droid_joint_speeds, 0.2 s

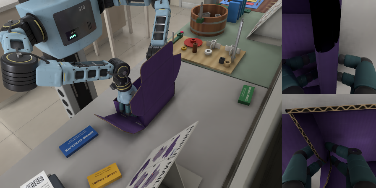R joints 95 32 -113 104 81 -63 -14, 463 -87 831, 14 6 -99, 3 100 6, 0, tips 19 -18 134, 19 -1 125, -19 6 129, -19 -9 129. L joints 94 25 -118 92 -91 72 156, 468 128 798, 0 16 -99, 1 99 16, 6, tips 19 2 106, 19 -21 108, -19 -20 108, -19 2 106. Torso joints 660. Base. Camera 903 -520 1486, -49 55 -67, 79 61 -8

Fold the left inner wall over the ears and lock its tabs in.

[0.00, 0.00, 0.00, 0.00, 0.00, 0.00, -0.01, 1.00, 0.000, 0.000, 0.000, 0.000, 0.000, 0.000, 0.000, 0.000, 0.000, 0.000, 0.000, 0.000, 0.00, -0.01, 0.00, -0.01, -0.01, 0.00, 0.01, 1.00, 0.000, 0.000, 0.000, 0.000, 0.000, 0.000, 0.000, 0.000, 0.000, 0.000, 0.000, 0.000, -0.001, 0.000, 0.000, 0.00]
